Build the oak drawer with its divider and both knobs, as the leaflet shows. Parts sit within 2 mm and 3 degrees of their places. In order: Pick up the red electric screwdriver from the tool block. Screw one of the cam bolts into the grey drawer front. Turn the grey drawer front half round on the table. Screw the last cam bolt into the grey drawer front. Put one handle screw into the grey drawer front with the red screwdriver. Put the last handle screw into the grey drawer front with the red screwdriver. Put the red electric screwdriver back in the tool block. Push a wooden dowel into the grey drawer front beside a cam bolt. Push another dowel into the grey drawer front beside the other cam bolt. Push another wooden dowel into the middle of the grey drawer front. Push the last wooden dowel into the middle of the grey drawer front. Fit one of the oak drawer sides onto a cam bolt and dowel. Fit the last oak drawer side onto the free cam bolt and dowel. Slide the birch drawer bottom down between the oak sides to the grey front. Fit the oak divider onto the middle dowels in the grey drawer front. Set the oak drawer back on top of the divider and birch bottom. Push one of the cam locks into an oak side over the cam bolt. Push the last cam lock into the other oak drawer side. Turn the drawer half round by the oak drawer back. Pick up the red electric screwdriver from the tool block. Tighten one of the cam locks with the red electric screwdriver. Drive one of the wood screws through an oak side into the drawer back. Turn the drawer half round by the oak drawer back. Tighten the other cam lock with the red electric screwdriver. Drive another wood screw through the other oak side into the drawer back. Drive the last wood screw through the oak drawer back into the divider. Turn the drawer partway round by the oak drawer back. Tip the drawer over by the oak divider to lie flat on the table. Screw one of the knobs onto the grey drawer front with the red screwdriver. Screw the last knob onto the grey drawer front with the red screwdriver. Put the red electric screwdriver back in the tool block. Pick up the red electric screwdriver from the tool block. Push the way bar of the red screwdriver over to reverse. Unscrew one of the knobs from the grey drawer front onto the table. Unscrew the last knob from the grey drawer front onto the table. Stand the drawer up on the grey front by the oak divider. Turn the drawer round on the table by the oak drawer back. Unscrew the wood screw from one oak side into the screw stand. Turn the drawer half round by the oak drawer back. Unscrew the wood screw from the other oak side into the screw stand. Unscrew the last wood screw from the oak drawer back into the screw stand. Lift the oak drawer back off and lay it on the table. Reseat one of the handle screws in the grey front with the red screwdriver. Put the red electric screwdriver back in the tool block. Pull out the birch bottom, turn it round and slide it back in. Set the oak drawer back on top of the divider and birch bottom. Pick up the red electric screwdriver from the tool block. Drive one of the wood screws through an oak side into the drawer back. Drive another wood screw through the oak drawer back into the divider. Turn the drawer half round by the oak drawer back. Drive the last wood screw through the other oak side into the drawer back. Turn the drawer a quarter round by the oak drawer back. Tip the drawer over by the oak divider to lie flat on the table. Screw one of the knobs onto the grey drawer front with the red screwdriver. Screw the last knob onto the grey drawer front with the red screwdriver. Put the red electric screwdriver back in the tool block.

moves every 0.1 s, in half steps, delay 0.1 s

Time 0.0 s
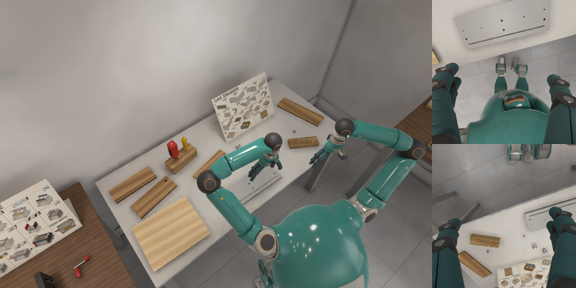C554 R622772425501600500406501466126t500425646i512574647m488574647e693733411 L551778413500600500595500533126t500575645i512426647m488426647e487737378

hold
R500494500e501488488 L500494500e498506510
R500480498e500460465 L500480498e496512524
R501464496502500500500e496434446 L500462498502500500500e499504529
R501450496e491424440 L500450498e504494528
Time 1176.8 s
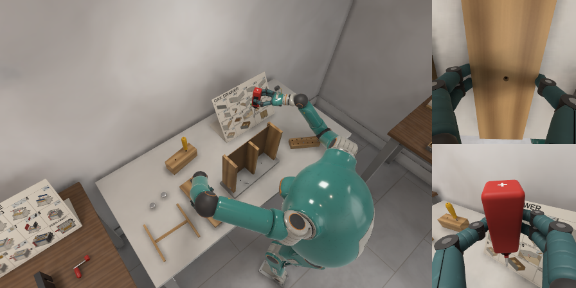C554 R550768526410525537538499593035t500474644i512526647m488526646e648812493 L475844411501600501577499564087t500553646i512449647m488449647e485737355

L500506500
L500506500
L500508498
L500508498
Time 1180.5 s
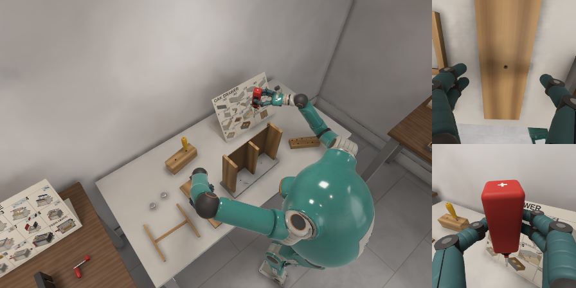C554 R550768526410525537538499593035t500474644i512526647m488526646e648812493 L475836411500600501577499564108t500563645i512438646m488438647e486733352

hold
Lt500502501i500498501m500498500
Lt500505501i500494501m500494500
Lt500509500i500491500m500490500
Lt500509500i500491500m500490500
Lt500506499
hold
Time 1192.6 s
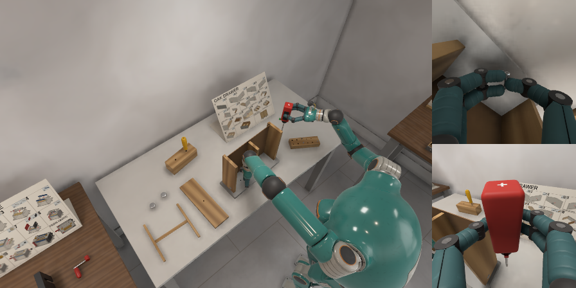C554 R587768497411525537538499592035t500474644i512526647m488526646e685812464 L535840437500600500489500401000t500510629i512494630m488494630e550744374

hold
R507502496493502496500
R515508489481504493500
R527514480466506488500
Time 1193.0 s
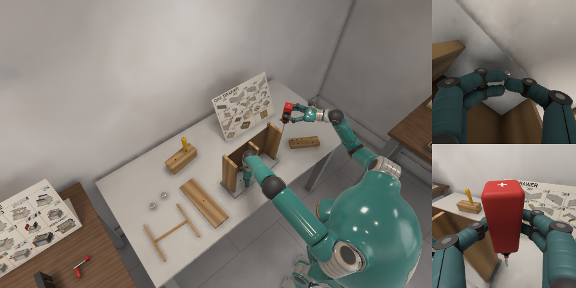C554 R588769497411527537539501592035t500474644i512526647m488526646e685812464 L535840437500600500489500401000t500510629i512494630m488494630e550744374

R537522472453508481500
R543526467446510477500
R545528465442512476500
R545530465441518478500e512470517
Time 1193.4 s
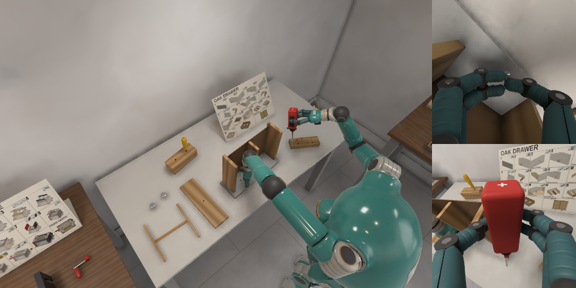C554 R596774490419551529547527584035t500474644i512526647m488526646e686807468 L535840437500600500489500401000t500510629i512494630m488494630e550744374

R546534463443522479500e541456518
R546536461445526479500e566442517
R546536461445528481500e565448511
R540534460446532483500e556454505
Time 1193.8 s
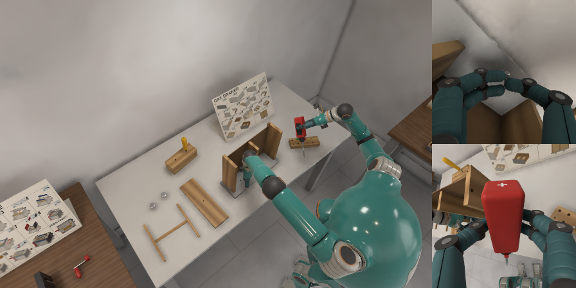C554 R607783482433572516566549557035t500474644i512526647m488526646e694798471 L535840437500600500489500401000t500510629i512494630m488494630e550744374

R537538457449536482500e543468500
R535540457451540482500e542468497
R531540456453542483500e534480496
R525542456454544485500e518496494
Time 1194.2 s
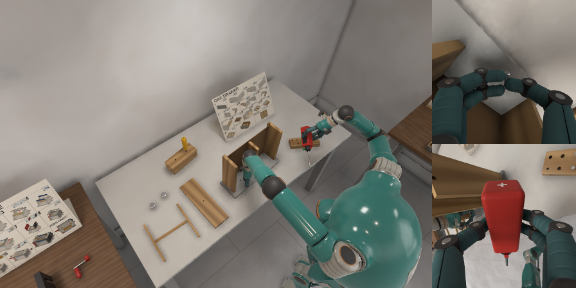C554 R615791473445584504583553517035t500474644i512526647m488526646e704790471 L535840437500600500489500401000t500510629i512494630m488494630e550744374

R516540457454546485500
R510542455457546484500
R505542454457548484500
R496544454459550484500
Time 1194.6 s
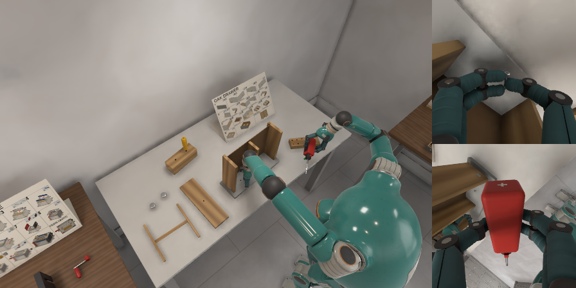C554 R618801463455589492586542472035t500474644i512526647m488526646e707791470 L535840437500600500489500401000t500510629i512494630m488494630e550744374

R490542455460550485500
R483540457460548485500
R478542456461548483500
R469542456461548483500e464534496
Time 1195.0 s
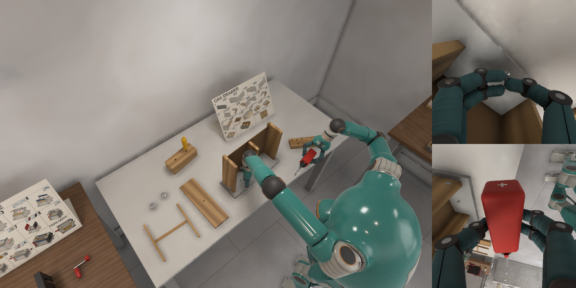C554 R616809454460590483575521437035t500474644i512526647m488526646e704795470 L535840437500600500489500401000t500510629i512494630m488494630e550744374

R465540457461548483500
R459540457461546481500
R455542457459546480500
R450540458459544480500
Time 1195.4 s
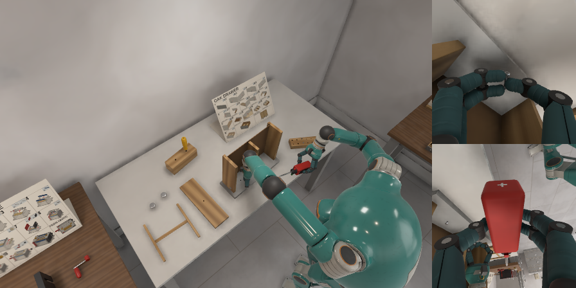C554 R608820443465588469544486411035t500474644i512526646m488526646e696802469 L535840437500600500489500401000t500510629i512494630m488494630e550744374

R448542457458542478500
R446542461456540477500
R445540462454538477500
R445538462455534475500
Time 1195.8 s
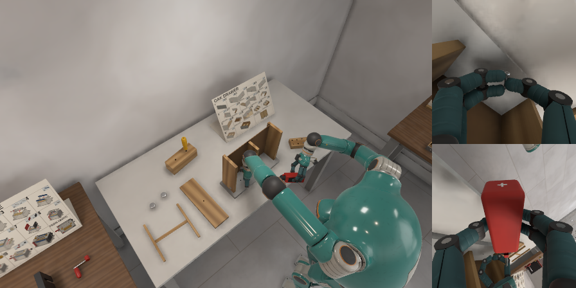C554 R596829434467581452511453412035t500474644i512526646m488526646e685811465 L535840437500600500489500401000t500510629i512494630m488494630e550744374

R449534465458530478500e457542465
R463526475469522484500
R479516485479514491500
R491504494491506496500
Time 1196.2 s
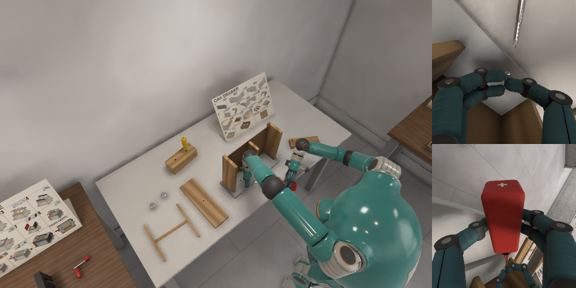C554 R587836427467571438486431429035t500474644i512526646m488526646e676820458 L535840437500600500489500401000t500510629i512494630m488494630e550744374

hold
hold
hold
R493500503
R486500505
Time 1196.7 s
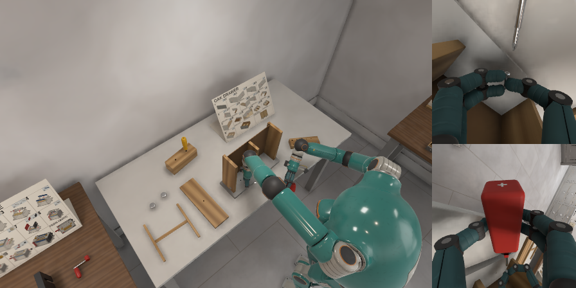C554 R586836427467570436484429431035t500474644i512526646m488526646e675821457 L535840437500600500489500401000t500510629i512494630m488494630e550744374

R480498506
R480498508
R480498506
R485500505
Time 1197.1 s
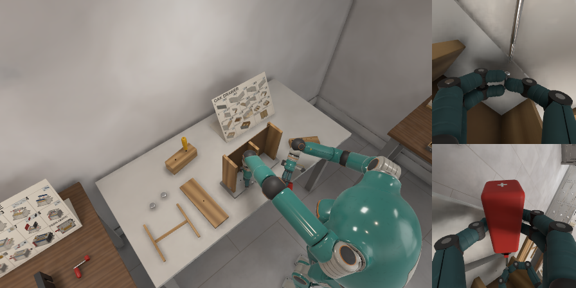C554 R582836428467570436484429431035t500474644i512526646m488526646e672820458 L535840437500600500489500401000t500510629i512494630m488494630e550744374

R491500502
R496498501
hold
hold
R502498500511500498500 Lt500498500m500503498
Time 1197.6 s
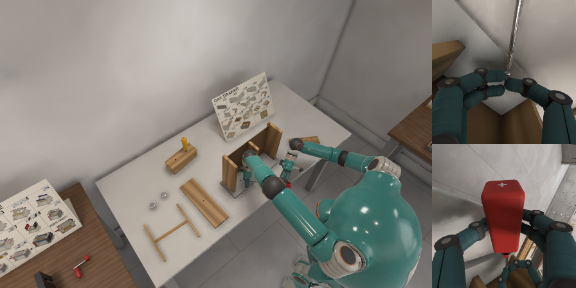C554 R580837428467570436485429431035t500474644i512526646m488526646e670820458 L535840437500600500489500401000t500510629i512494630m488494630e550744374

R502496500519500496500
R500496498525500498500
R500496498528498496500
R500496498528498494500
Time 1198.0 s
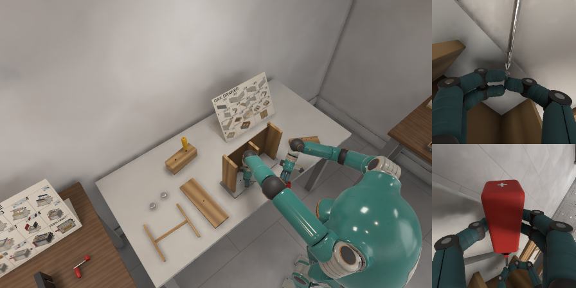C554 R580837429468577445483438423035t500474644i512526646m488526646e669818460 L535840437500600500489500401000t500510629i512494630m488494630e550744374

R500496498530498495500
R500496498530498495500
R500496498528498496500
R500496498528498496500
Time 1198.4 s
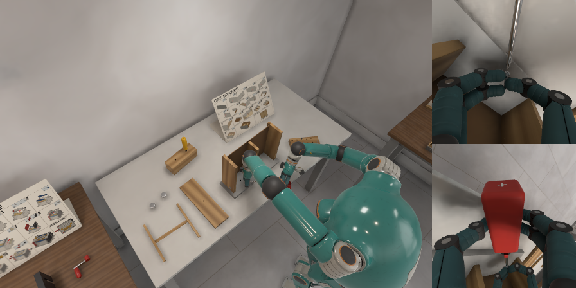C554 R580837429472588461482455412035t500474644i512526646m488526646e664814463 L535840437500600500489500401000t500510629i512494630m488494630e550744374

R499496498530498495500
R499496496530498495500e464476512
R499498496528498494500e467468517
R500498498526498496500
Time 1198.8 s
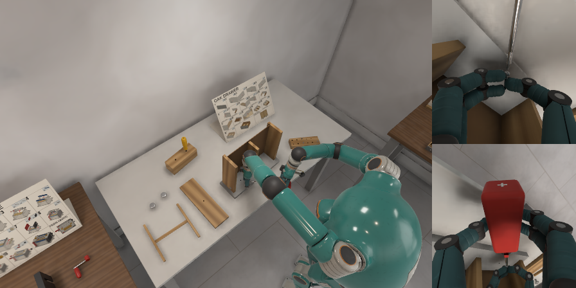C554 R580836429476596483482479404035t500474644i512526646m488526646e657810465 L535840437500600500489500401000t500510629i512494630m488494630e550744374

R500496498521500497500e471472512
R500498498513500499500
hold
hold
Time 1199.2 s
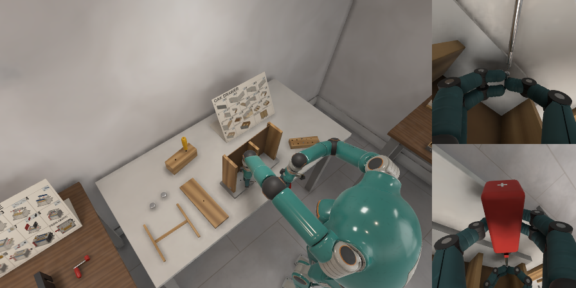C554 R580836429479598498482494402035t500474644i512526647m488526646e652805467 L535840437500600500489500401000t500510629i512494630m488494630e550744374

R500498500500500500500
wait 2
R498498500
hold
R498498500
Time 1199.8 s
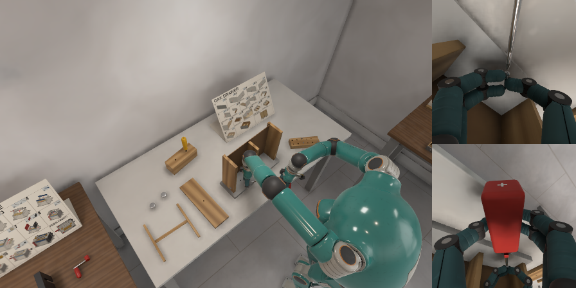C554 R580836429479598498482495402035t500474644i512526647m488526646e651805467 L535840437500600500489500401000t500510629i512494630m488494630e550744374

R498498500
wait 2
Li500503499m500502499
hold
R498500500
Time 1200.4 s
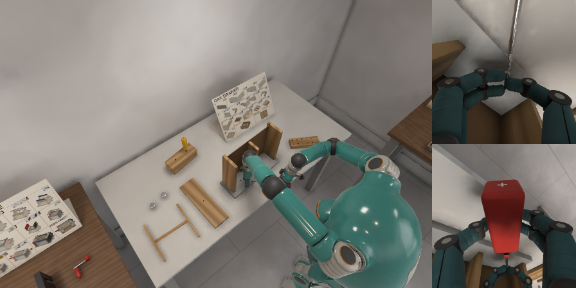C554 R580836429479598498482495402035t500474644i512526646m488526646e651805467 L535840437500600500489500401000t500510629i512494630m488494630e550744374

R496500501
hold
hold
hold
